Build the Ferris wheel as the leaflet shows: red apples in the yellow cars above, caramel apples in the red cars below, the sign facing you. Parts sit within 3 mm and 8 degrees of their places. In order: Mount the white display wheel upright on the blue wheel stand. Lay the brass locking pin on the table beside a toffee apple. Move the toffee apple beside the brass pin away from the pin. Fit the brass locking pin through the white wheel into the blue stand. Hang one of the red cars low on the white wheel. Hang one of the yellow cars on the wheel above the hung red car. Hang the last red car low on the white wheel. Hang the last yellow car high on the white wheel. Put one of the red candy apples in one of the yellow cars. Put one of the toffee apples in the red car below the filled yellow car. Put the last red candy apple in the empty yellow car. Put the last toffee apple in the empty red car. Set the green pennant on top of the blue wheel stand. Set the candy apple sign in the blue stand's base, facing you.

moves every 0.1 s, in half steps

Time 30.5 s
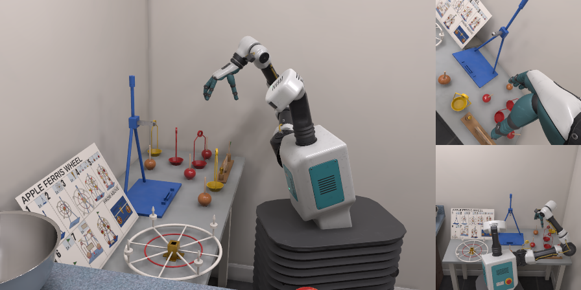C520 R508592652500600500402500482096t515488623i521606624m504606625r487607622l472604602e578603684

R503494496
hold
Ri501500500r500489501l500498501
Ri502500500m501500500r500458494l502476507
Rm502500500r502436467l506446496
Rm502500500r503448447l507438468
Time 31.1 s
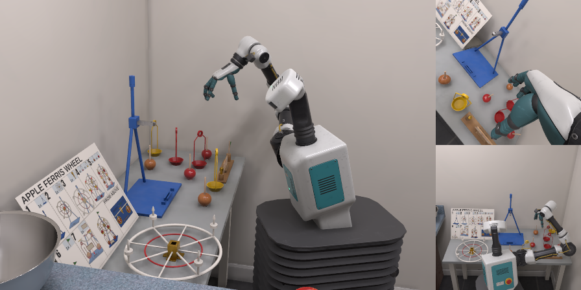C520 R508592652500600500402500482096t515488623i523605624m505606625r488564614l474578609e578603684

Ri501500500r502475456l504462454
Rl502488462
Rl500500484
Rr500501495l501500494
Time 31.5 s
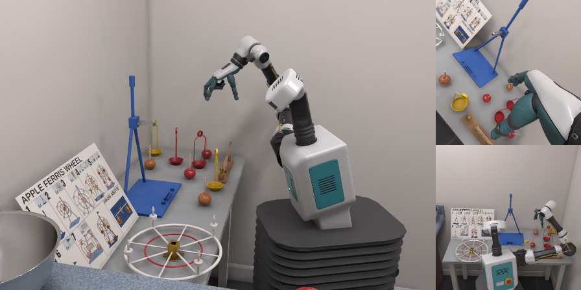C520 R508592652500600500402500482096t515488623i524605624m506606625r490539571l479539562e578603684

R502488498l500500498e491502502
R505478497e493492505
R507462497500500502500e491480506
R507448497e501460506
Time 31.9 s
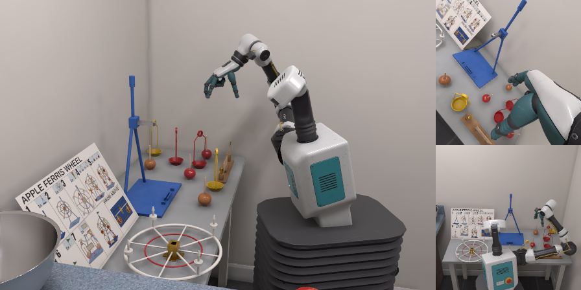C520 R509589652499600500402499482096t515488623i524605624m506606625r490540566l478539560e579600684

R505438497e525432499
R503434496e538414493
R501444494e512440502
R499448496e498454508
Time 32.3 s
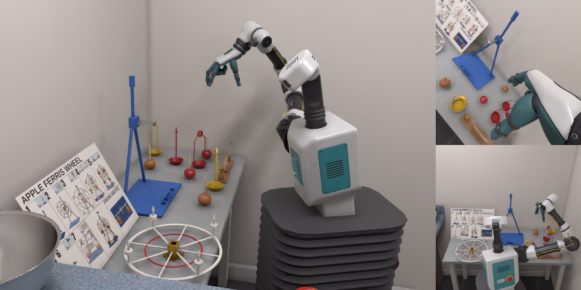C520 R510577652499600500402499482096t515488623i524605624m506606625r490540566l478539560e586584683

R496452497500500502500e492464511
R498452498e496458507
R501456496e499460506
R501456496e505454503
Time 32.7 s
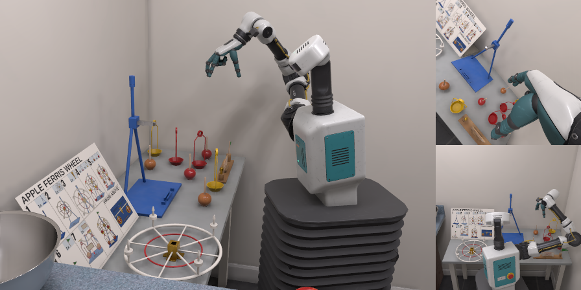C520 R509568652499600500402499482096t515488623i524605624m506606625r490540566l478539560e587574684

R499458496e504456503
R499460496e499460506
R497460495e495464507
R497460495500500498500e497460505
